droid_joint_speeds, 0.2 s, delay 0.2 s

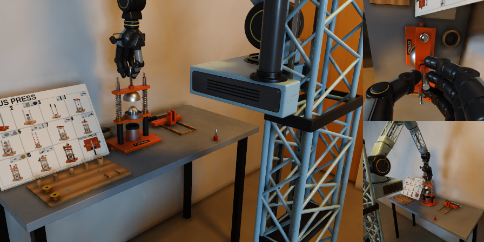R joints -8 31 -2 115 2 31 5, 658 68 311, 6 1 -100, 100 0 6, 8, tips 0 -15 176, 30 9 177, 0 16 179, -30 7 178. Torso joints 616. Base. Camera -520 963 629, 66 -67 -34, -71 -71 1

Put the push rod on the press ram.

[0.00, 0.02, 0.00, 0.01, 0.00, -0.03, 0.00, 1.00, 0.000, 0.000, 0.000, 0.000, 0.000, 0.000, 0.000, 0.000, 0.000, 0.000, 0.000, 0.000, 0.000, 0.000, 0.000, 0.00]
